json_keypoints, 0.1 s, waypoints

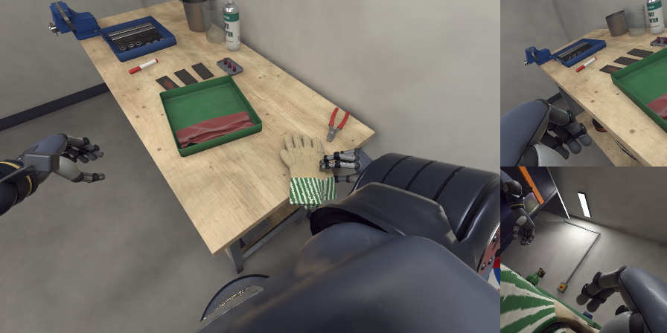R 237 -424 16, 68 57 -47, 36 30 88, 55, tips 15 12 124, 23 82 125, 6 82 126, -10 40 66, -21 39 60. L 510 61 158, 14 -36 -92, -94 25 -24, 36, tips 15 -21 124, 21 -73 126, 4 -73 125, -13 -73 122, -28 -75 109. Camera 107 -43 527, 45 -34 -82, -61 -80 0
{"right": {"points": [155.7, -491.5, 71.6, 223.8, -434.9, -17.7, 250.7, -412.3, 48.9], "thumb": [15.1, 11.9, 124.3], "index": [23.4, 82.0, 125.4], "middle": [6.1, 82.4, 125.7], "ring": [-9.9, 40.0, 66.3], "little": [-21.0, 39.4, 59.6]}, "left": {"points": [492.8, 103.6, 269.1, 483.3, 68.1, 151.5, 536.2, 53.7, 165.1], "thumb": [15.3, -21.1, 124.2], "index": [21.2, -72.7, 125.6], "middle": [4.0, -72.6, 125.3], "ring": [-13.0, -72.6, 122.0], "little": [-27.7, -75.2, 109.0]}}

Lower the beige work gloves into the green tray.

{"right": {"points": [160.7, -475.2, 71.5, 228.5, -418.7, -18.2, 255.8, -395.7, 49.3], "thumb": [15.2, 10.8, 124.2], "index": [23.4, 82.2, 125.4], "middle": [6.0, 82.7, 125.9], "ring": [-10.0, 40.1, 66.5], "little": [-21.4, 39.2, 58.8]}, "left": {"points": [492.6, 103.1, 269.2, 483.0, 68.0, 151.3, 536.7, 53.6, 165.2], "thumb": [15.2, -21.4, 124.2], "index": [21.5, -73.3, 125.9], "middle": [4.1, -73.2, 125.3], "ring": [-13.0, -72.8, 122.1]}}
